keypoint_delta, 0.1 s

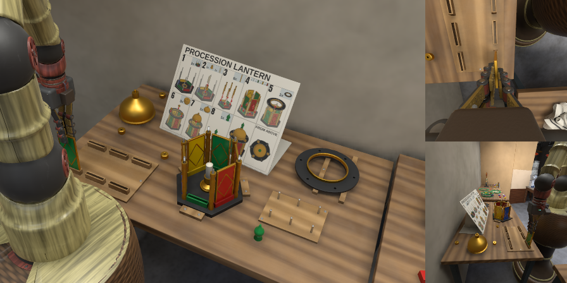R -389 786 929, -1 100 -3, -43 -3 -90, 5. Base. Camera 929, 3 65 76, 100 -4 0

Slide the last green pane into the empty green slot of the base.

R500494500498501497502501505 B500500500
